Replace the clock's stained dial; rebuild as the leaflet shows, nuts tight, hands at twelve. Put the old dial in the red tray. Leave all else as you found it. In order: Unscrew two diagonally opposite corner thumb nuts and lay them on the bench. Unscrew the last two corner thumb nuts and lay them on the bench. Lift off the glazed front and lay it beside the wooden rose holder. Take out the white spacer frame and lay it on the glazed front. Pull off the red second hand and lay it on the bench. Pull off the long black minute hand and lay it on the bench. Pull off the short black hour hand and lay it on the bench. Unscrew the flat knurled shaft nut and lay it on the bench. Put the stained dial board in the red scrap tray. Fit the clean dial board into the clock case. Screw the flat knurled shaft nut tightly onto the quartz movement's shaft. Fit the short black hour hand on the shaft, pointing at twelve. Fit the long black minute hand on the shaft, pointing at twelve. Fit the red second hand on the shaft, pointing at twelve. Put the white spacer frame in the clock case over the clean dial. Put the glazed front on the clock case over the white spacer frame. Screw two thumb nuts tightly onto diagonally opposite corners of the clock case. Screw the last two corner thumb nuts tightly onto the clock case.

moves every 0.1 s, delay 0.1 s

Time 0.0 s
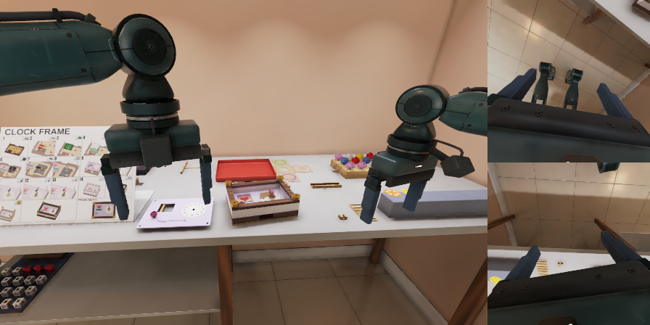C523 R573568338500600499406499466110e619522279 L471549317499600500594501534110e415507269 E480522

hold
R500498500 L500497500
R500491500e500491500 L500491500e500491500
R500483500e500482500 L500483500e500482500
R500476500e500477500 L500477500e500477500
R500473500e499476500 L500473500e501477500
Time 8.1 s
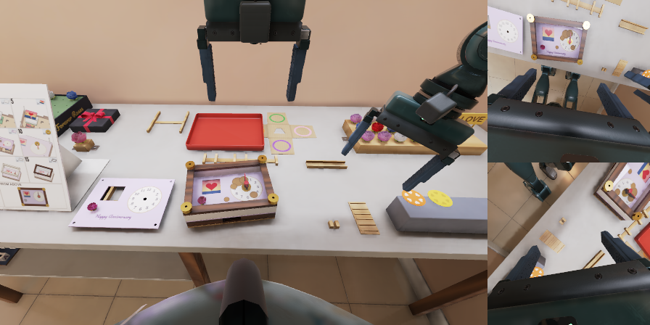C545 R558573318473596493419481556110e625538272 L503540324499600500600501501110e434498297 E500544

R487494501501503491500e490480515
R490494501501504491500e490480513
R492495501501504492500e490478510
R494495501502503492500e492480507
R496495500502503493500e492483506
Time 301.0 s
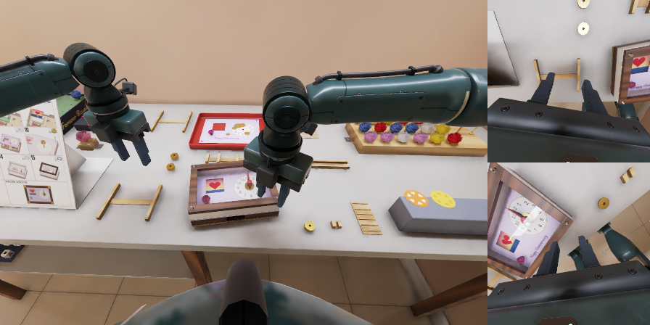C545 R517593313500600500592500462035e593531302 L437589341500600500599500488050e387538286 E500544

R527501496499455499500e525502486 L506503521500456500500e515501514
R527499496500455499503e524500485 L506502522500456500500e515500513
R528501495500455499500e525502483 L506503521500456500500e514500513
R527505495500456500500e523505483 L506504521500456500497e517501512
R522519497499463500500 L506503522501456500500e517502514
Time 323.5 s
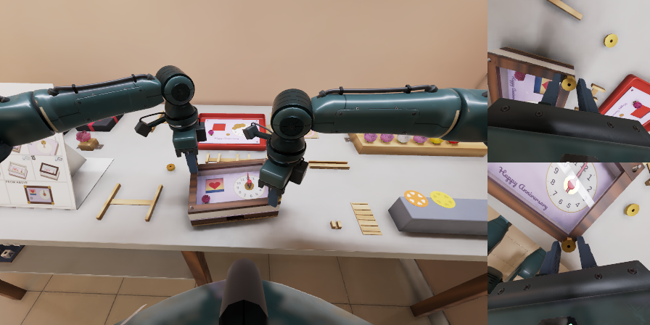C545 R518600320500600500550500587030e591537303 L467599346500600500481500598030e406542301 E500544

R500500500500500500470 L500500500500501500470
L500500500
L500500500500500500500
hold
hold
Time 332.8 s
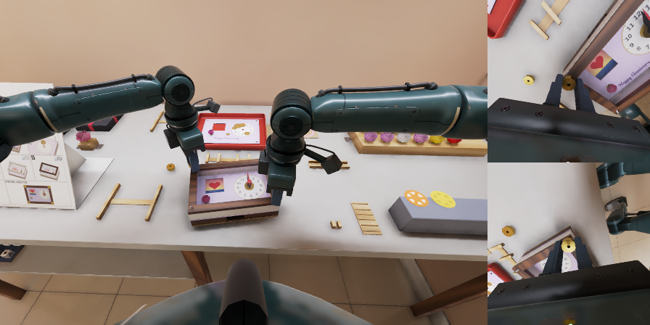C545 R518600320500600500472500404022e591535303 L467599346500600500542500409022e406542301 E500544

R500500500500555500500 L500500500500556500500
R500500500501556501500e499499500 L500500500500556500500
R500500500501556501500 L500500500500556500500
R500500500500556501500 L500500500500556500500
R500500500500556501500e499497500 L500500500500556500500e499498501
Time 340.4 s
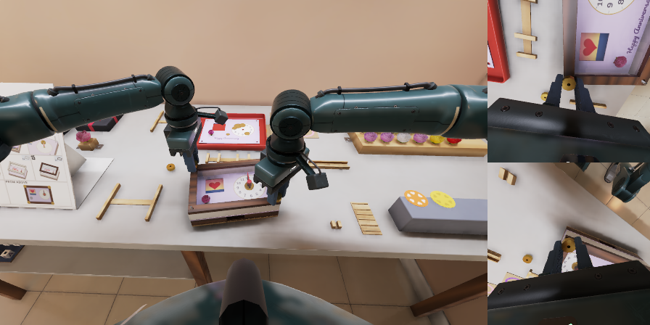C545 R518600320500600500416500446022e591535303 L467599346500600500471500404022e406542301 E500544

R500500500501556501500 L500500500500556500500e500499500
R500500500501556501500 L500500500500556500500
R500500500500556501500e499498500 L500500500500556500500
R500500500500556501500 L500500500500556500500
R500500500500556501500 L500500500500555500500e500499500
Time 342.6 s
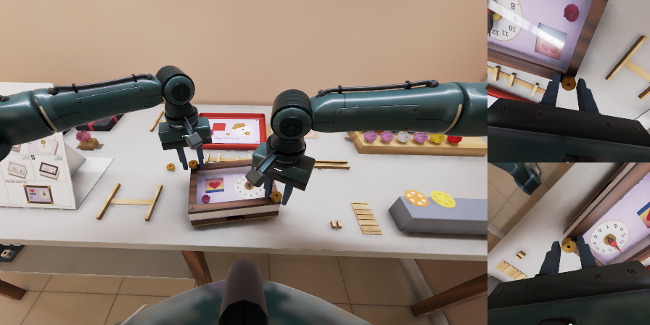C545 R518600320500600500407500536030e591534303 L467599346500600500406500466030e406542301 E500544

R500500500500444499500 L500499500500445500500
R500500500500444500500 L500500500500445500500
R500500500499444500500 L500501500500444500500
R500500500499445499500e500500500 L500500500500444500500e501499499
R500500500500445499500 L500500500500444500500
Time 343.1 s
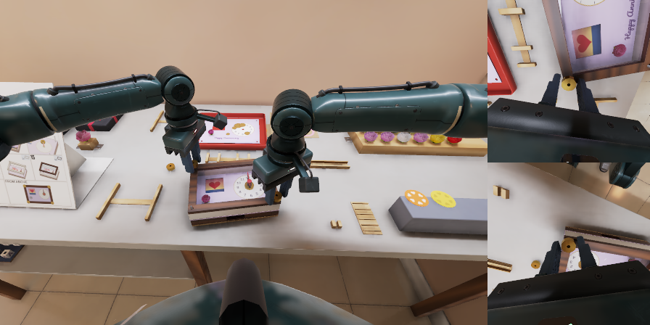C545 R518600320500600500428500430030e591535303 L467599346500600500491500400030e406542301 E500544

R500500500500444500500 L500500500500444500500
R500500500500444500500e500500500 L500501500500444500500e500500501
R500500501500444500500 L500500500500445500500
R500500500500444499500 L500499499500445500500
R501500500500445499500 L500500500500444500500e500499500
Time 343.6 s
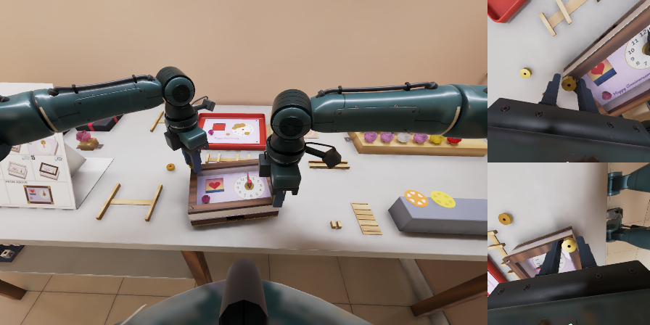C545 R518600320500600500513500401030e591535303 L467599346500600500574501433030e406542301 E500544

R500500500500444500500 L500500500500444499500
R500500500500444500500e499498500 L500500500500444499500
R500500500500444500500 L500500500499444500500e500499500
R500499500500444500500 L500500500500444500500
R500500500500445500500 L500500500500444500500
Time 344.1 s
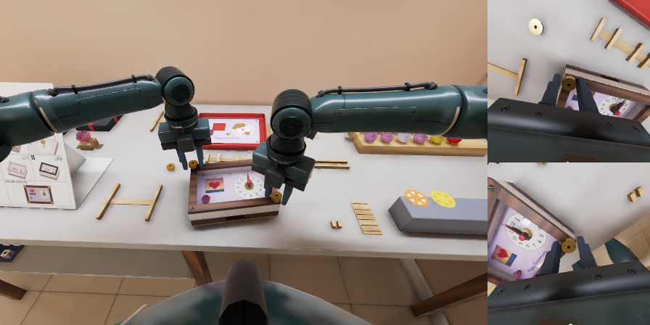C545 R518600320500600500595500470030e591535303 L467599346500600500592500539030e407542301 E500544

R500500500500445499500 L500500500500444500500e500500500
R500500500500444499500 L500500500500444500500
R500500500500444500500 L500500500500445500500e501498501
R500501500500447500500e499498500 L500501500500447500500
R500500500500459500500 L500499501500459500500
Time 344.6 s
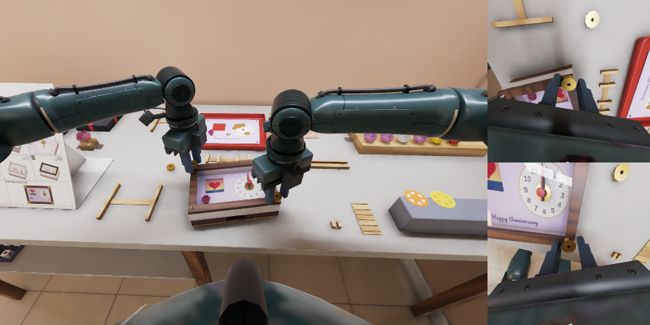C545 R518600320500600500576500565030e591536303 L467599346500600500515500599030e407541301 E500544

R500500500500474500500 L500499500500474500500
R500500500500488500500 L500500500500488500500
R500500500500496500500
hold
R500500500500500500470 L500500500500500500470
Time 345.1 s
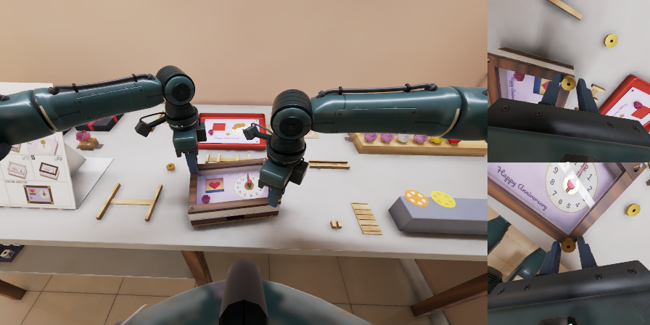C545 R518600320500600500550500587030e591536303 L467599346500600500482500598030e407542301 E500544

hold
hold
hold
hold
hold
R500500500500523500500 L500500500500523500500
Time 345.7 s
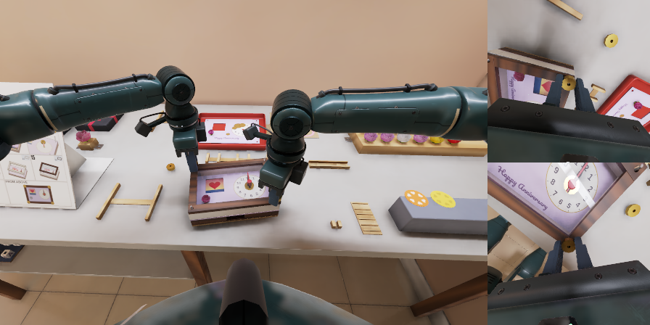C545 R518600320500600500550500587022e591536303 L467599346500600500481500598022e407542301 E500544

R500500500500547500500 L500500500500546500500
R500500500500556500500e500499500 L500500500500556500500e499499499
R500500500500556500500 L500500500500557500500
R500500500500557501500 L500500500500557500500
R500500500501557501500e500498500 L500500500500556500500e498499500
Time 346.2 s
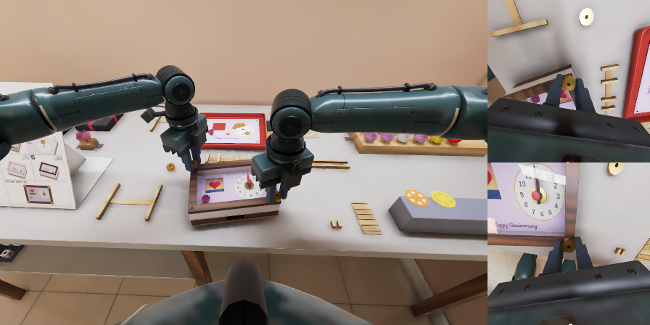C545 R518600320500600500595500530022e591536304 L467599346500600500553500585022e407542301 E500544

R500500500501556501500 L500500500500556500500
R500500500500556501500 L500500500500557500500
R500500500500557501500e499498500 L500500500500557500500
R500500500500557501500 L500500500500556500500
R500500500500556501500 L500500500500556500500e500499500
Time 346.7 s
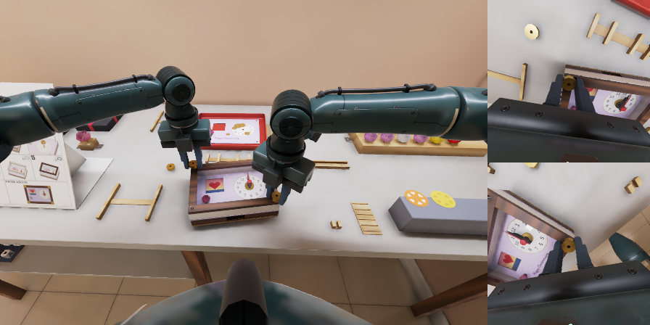C545 R518600320500600500574500433022e591535303 L467599346500600500600500497022e407542301 E500544

R500500500501556501500 L500500500500557500500
R500500500501557500500 L500500500500557500500
R500500500501557500500e500498500 L500500500500556500500e499497500
R500500500501556501500 L500500500500556500500
R500500500501556501500 L500500500500557500500
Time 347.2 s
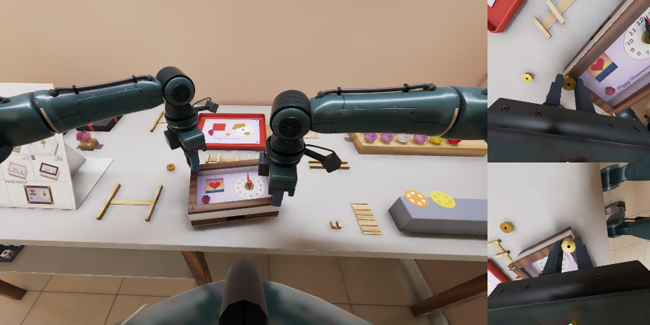C545 R518600320500600500479500402022e591535304 L467599346500600500548500412022e406542301 E500544

R500500500500557500500e500497500 L500500500500557500500
R500500500500558500500 L500501500500557500500
R500500501500558500500 L500501500500558500500
R500500501501555501500 L500500499500555500500e501498501
R500500501501542500500 L500500499500542500500
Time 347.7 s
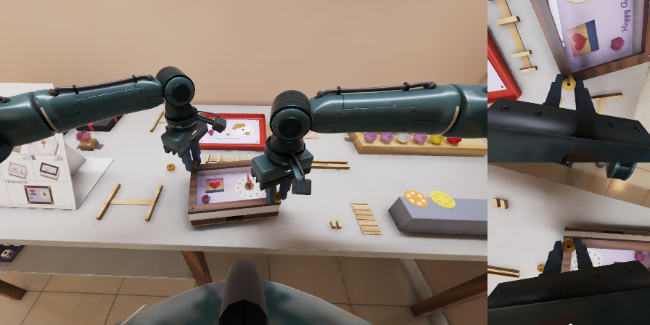C545 R518600320500600499403500477022e591535304 L467599346500600500441500419022e406542301 E500544

R501500501500528500500e499496500 L500500499500528500500
R501500501500515500500 L499500499500515500500
hold
hold
R500500500500501500512 L499500499500501501512
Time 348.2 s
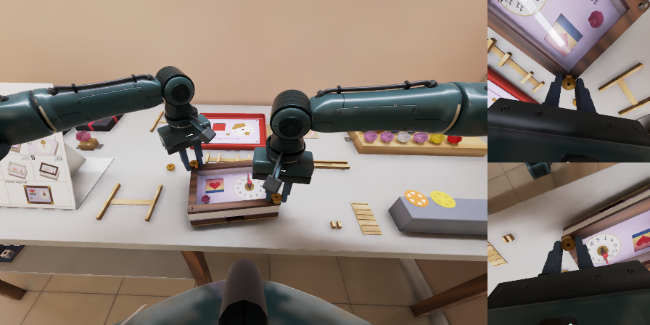C545 R518600320500600500401500511024e591534303 L467599346501600500417501444024e406542301 E500544

hold
L500500500
hold
R500498500500499500500 L500498500
R500487500500497500500 L500487500500498500500
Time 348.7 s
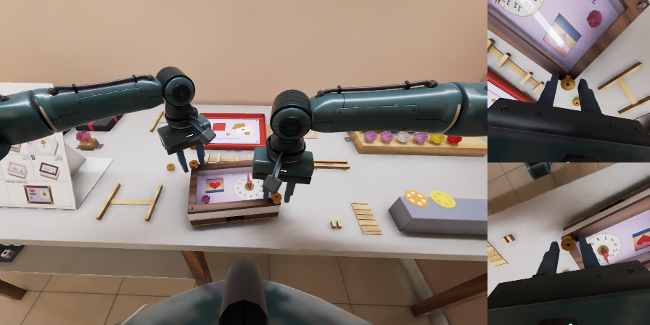C545 R518600320500600500401500512036e591534303 L467599346500600500417500445036e406541301 E500544

R501476502500493500500 L499476501500494500500
R503479507500478500500 L496479502500480500500
R505490511500463500500 L493490504500465499500
R506498514500457499500 L492497505500457499500e498496499
R506500514500455499500e500501500 L492499505499456500500
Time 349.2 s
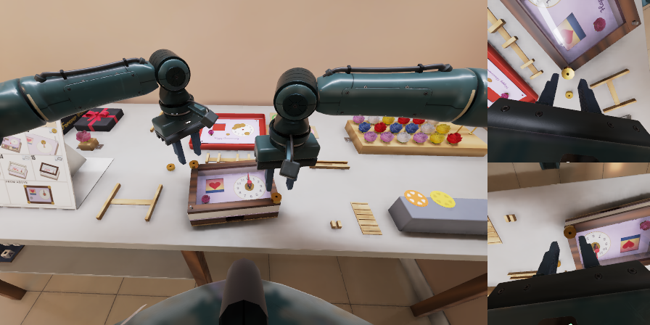C545 R519593323500600500402500481036e592531303 L466592347500600501436500423036e406539300 E500544

R506500514500454500500e500500500 L492499505500456500500
R506500514500454500500 L492500505500456500500
R506501514500455499500 L492501504500456500500
R506500514500455499503 L492501504500456500500
R506500514500455500500 L492500505500456500500
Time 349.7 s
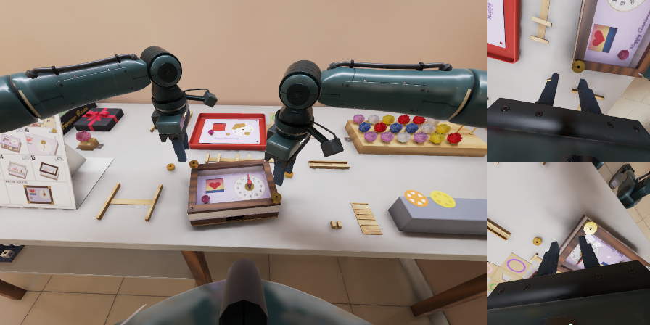C545 R522593330500600500448500415036e592533303 L461591349500600500512500401036e404537300 E500544

R506500514500454500500e500501500 L492500505500456500503
R506500514500454500500e499499500 L492500504500456500500e497497499
R505499514500455500500 L491500504500456500500e497496498
R506500514500455499500 L492500505500456500500e497498498
R506500514500454499500 L492500505500456500500e499500499
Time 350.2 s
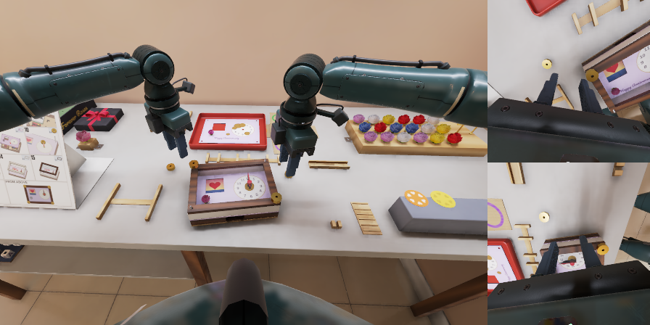C545 R525593339500600499536500407039e592534303 L457592352500600500585500448039e403537299 E500544

R506500514500454500503 L492500504500456500500e498500499
R506500514500455500500 L492500504500456500500e498501499
R506499514501455500500 L492499505500456500500e499496499
R506502513500454500500 L491502504500456500503
R506502515500454500500 L492499505500456500500
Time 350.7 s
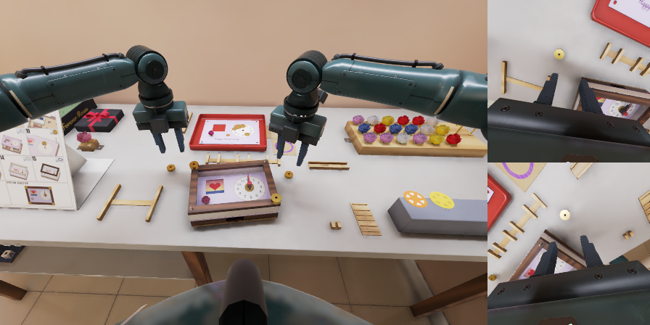C545 R529592346500600500594500465042e591535304 L452591355500600500597500526039e402536298 E500544

R506506514500456500500e498502501 L492499505500456500500
R505519511500462500500 L492502505500456500500
R504530509500470500500 L492503505500457500500
R502536505500483499500 L491505504500456500500
R501532502501494500500 L492507504500457500500
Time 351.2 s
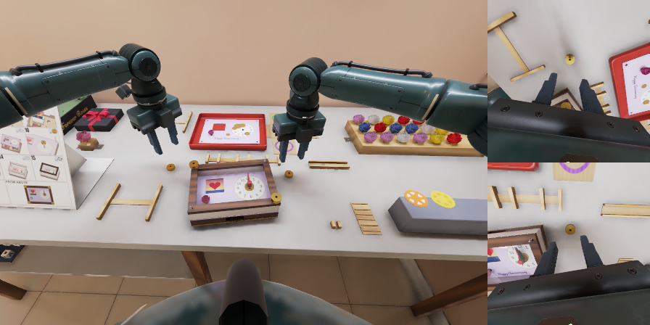C545 R531600352500600499596500528042e589540304 L448592357500600500554500584042e401537298 E500544

R500519500 L493518504500463500500e499504499
L495529503500472500500e500510501
L497533501500484500500e501514501
L499530500e500513499
R500500500 L500518500
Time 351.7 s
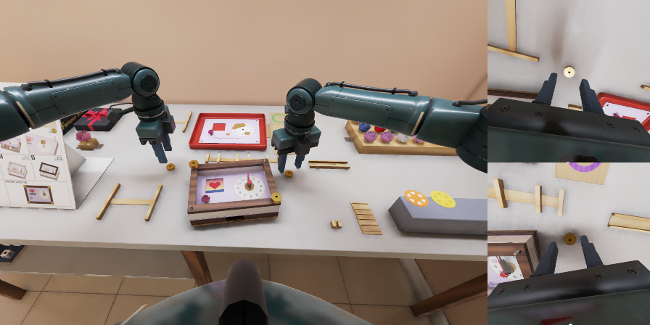C545 R531609352500600500594500534042e589544304 L445605359500600499498501600042e401543298 E500544

L501507500
hold
hold
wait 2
L499499500
hold
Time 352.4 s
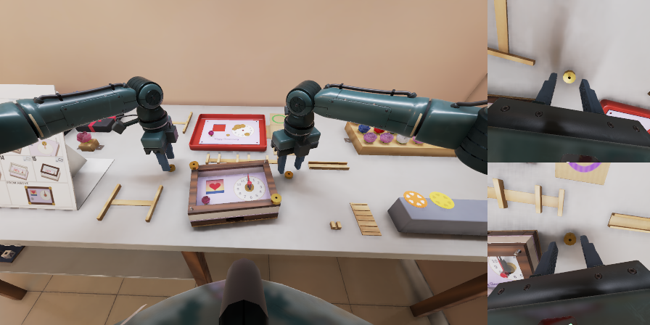C545 R531610352500600500594500533042e589544305 L445609359500600500498500600042e401544298 E500544

hold
hold
R501508500500500500497 L500508500500500500497
R502516499 L501516501500500500493
R502518499500500500496 L501518501
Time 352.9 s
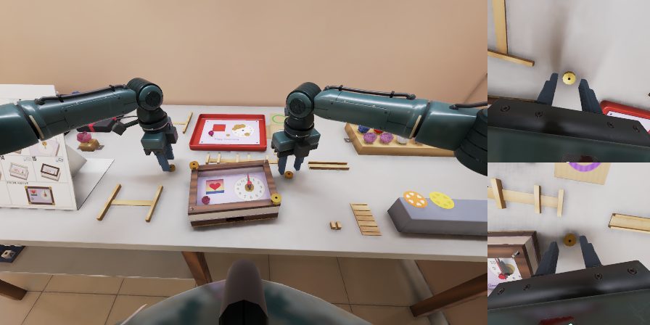C545 R531613352500600500594500534039e589546304 L445612359500600500498500600035e402546298 E500544

R501513500500500500500 L500512500
R500506500 L499506499
L500502500
R500500500
L500500500
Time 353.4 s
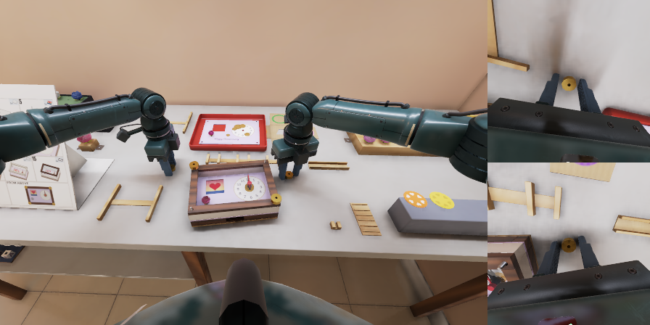C545 R531617352500600500594500533035e589548304 L445615359500600500498500600035e402548298 E500544

R500500500500500500465 L500500500500500500465
hold
hold
hold
hold
